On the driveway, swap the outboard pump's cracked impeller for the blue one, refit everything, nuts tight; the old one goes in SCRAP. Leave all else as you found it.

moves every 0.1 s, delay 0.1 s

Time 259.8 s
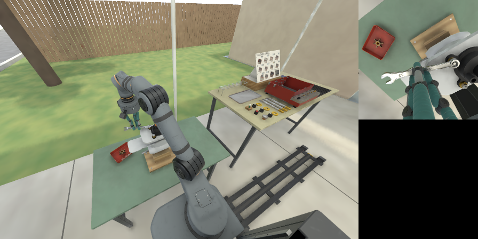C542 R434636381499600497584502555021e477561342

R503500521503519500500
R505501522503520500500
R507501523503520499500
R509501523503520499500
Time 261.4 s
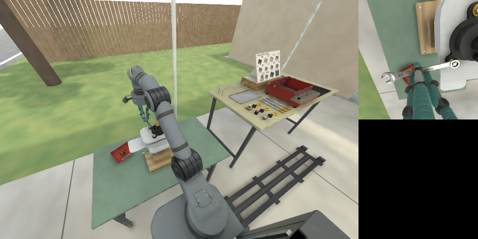C542 R445635401496600499585503447021e482566353

hold
hold
hold
R526501513501506496500
R531501514501510496500
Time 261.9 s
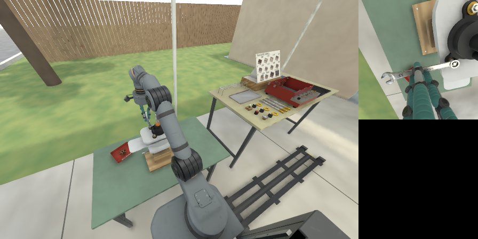C542 R446635401496600499582503443021e482566353

R533501514501512496500
R533501513500511496500
R533501512500510496500
R534501511500510496500
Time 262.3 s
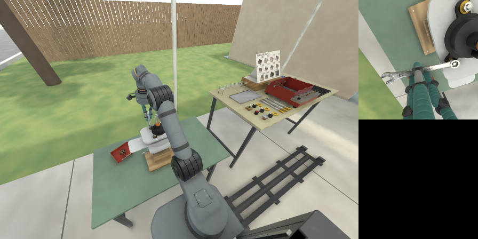C542 R450635402495600500571503429021e485564352

R534501510500511495500
R535501509500510495500
R535501508500509495500e512500506
R535501508499509495500e512501506
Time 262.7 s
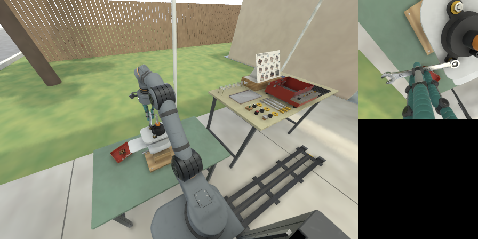C542 R453635403496600500559503420021e488563352

R535501507499509496500
R535501506499509496500
R536501505499509495500
R536501504499509495500
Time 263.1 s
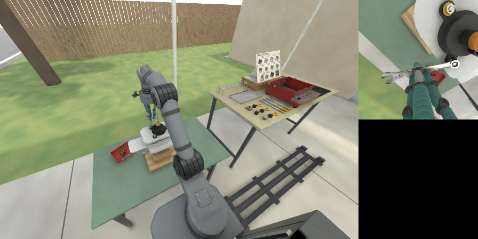C542 R456635403495600501548503412021e490561350

R535501503498508495500
R535502503498507495500
R535501502498507495500
R535501501498508495500
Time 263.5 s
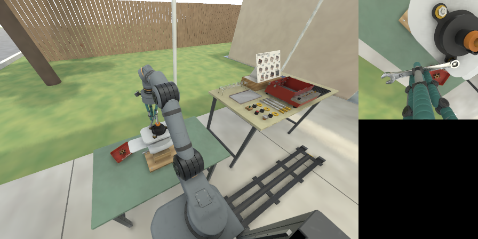C542 R458635402495600501539503408021e491560349

R535501500498507496500
R535501500498507496500
R535501499498506495500
R534501498497506495500
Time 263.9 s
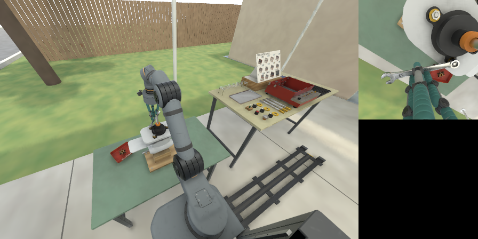C542 R460635402495600502527503404021e493559347

R534502498497506495500
R534501497497506495500
R534501496497505495500
R533501496497505496500
